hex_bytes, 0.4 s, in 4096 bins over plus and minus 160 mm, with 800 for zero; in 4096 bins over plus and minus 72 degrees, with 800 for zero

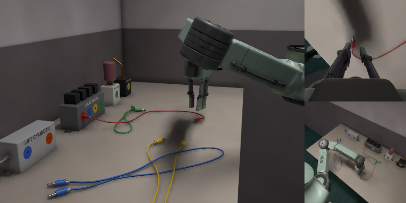R 151 315 1072, -1 100 -1, -77 0 64, 26. Base. Camera 380, 0 28 96, 100 0 0

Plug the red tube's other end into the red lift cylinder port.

7897B08B27FA7F87D4C96800800800
